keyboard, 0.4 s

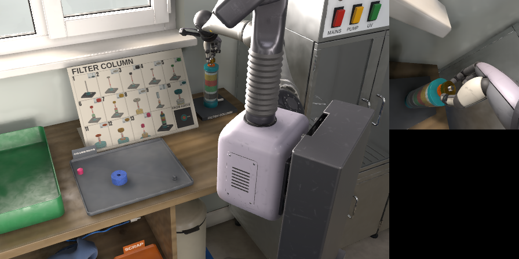R 59 592 1466, 0 100 0, 42 0 91, 16, tips 13 19 104, 12 59 105, 5 38 52, -8 36 47. Base. Camera 811, 0 53 85, 100 1 0

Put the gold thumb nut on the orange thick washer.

> f1 z4 thumb -1 -13 2 index -1 12 2
